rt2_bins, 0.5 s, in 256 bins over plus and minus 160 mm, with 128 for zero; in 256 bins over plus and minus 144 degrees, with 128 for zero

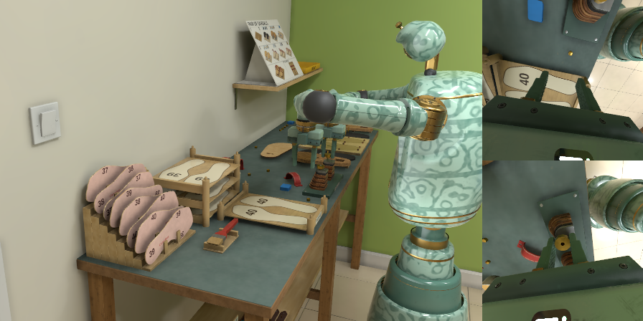R 400 -120 109, 0 0 -100, -100 3 0, 26. L 430 138 143, 0 0 -100, -100 1 0, 52. Base. Camera 41 1692 645, 35 -89 -30, -93 -38 2

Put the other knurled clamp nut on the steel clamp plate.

0 128 128 123 128 128 128 254 128 128 128 128 128 128 134 128 128 128
